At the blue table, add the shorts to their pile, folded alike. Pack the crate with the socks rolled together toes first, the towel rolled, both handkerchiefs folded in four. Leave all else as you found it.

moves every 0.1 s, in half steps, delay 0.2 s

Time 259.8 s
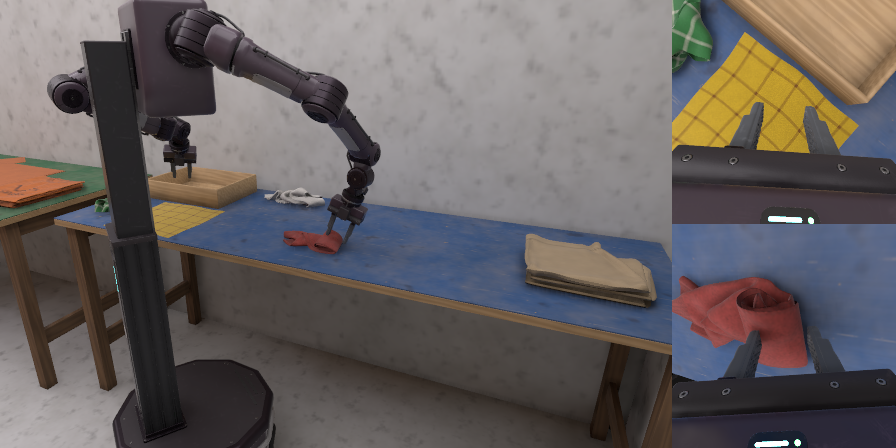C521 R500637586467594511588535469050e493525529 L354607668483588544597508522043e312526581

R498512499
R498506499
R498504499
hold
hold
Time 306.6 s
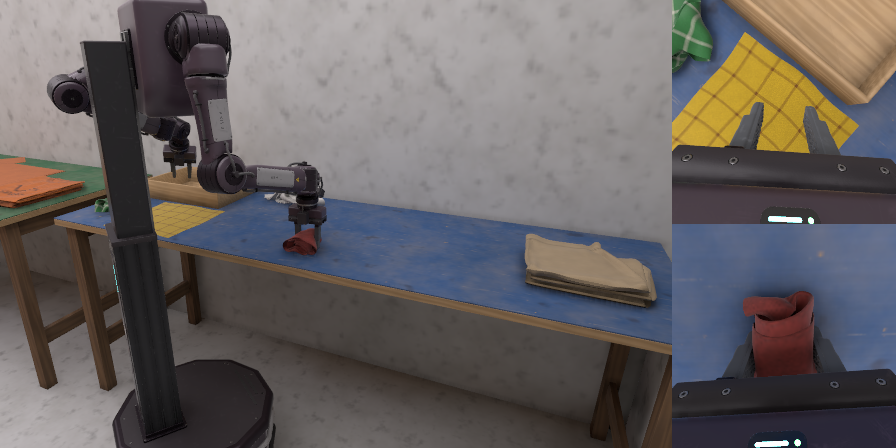C521 R478642585500600500594500467051e433566513 L354607668483588544597508522043e312526581

R500502500500500500497
hold
hold
R498502499500500500508
R498502499500500500497
hold
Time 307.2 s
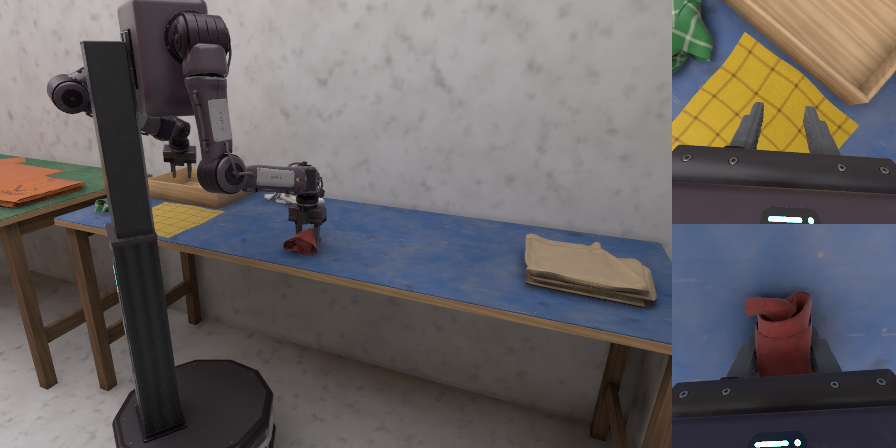C521 R478642585500600500594500467046e433566513 L354607668483588544597508522043e312526581

hold
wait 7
R500502500500500500507
hold
hold
hold
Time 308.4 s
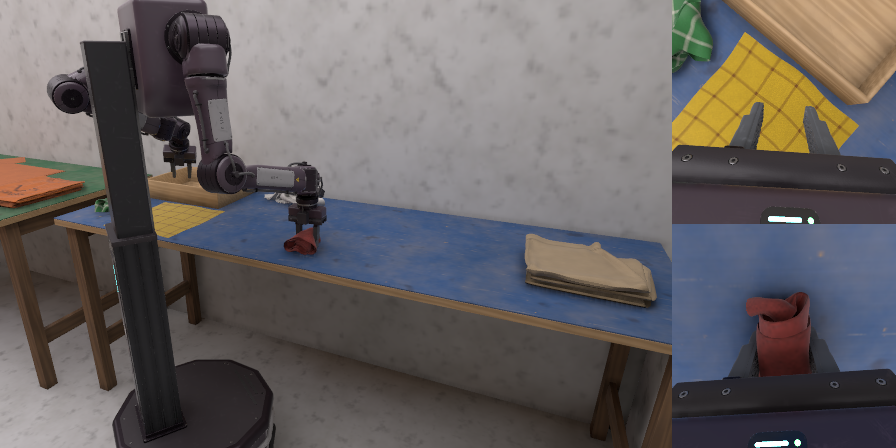C521 R478642585500600500594500467044e433566514 L354607668483588544597508522043e312526581

R498500499500500500514
hold
R500500500500500500514
R500498500
R500496500501500498513
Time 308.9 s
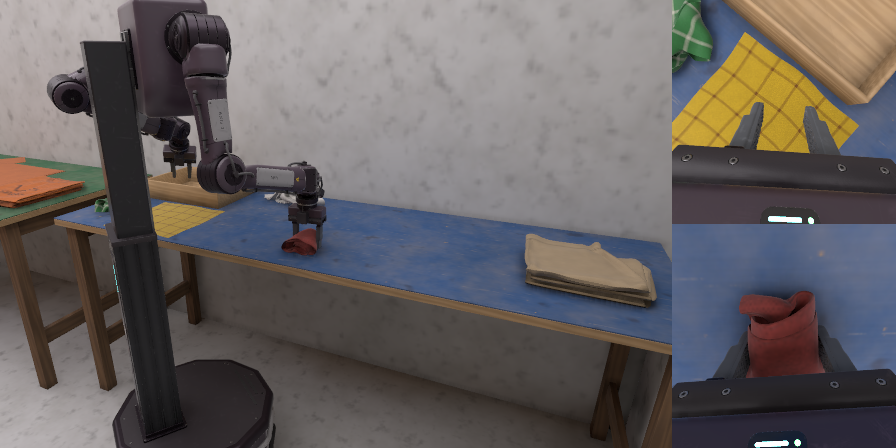C521 R478641585500600500594500467078e433566514 L354607668483588544597508522043e312526581

R497496500
R496494499498500499504
R496488499498500496500
R494482501498500493500
R487472500496500492500
